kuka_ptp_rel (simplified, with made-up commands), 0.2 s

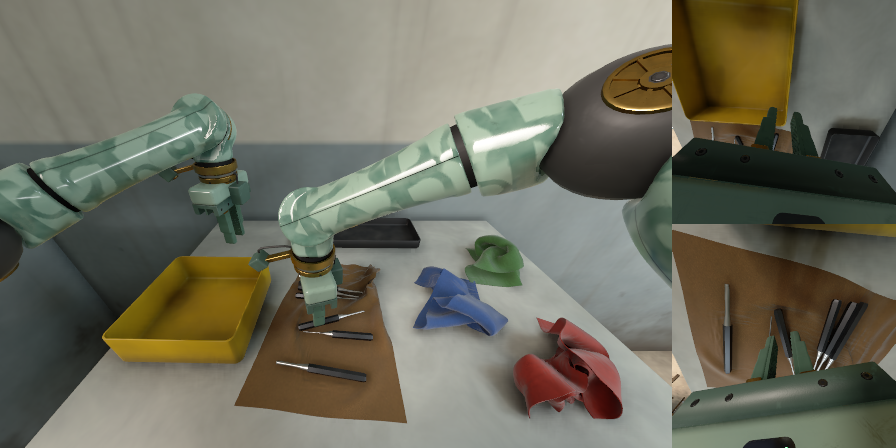R joints 138 -4 -127 88 150 -70 162, 499 36 878, 0 0 -100, 96 28 0, 20. L joints 113 31 -80 74 143 -135 -6, 616 213 980, -1 1 -100, 99 -17 -1, 21. Torso joints 189. Base. Head 0 32. Camera 226 0 1243, 85 0 -52, 0 -100 0

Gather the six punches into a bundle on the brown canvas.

R: PTP_REL {A1 -0.13, A2 0.54, A3 -0.34, A4 0.76, A5 -0.69, A6 0.65, A7 -0.11}
L: PTP_REL {A1 0.02, A2 0.01, A3 -0.01, A4 0.05, A5 0.02, A6 0.00, A7 0.04}
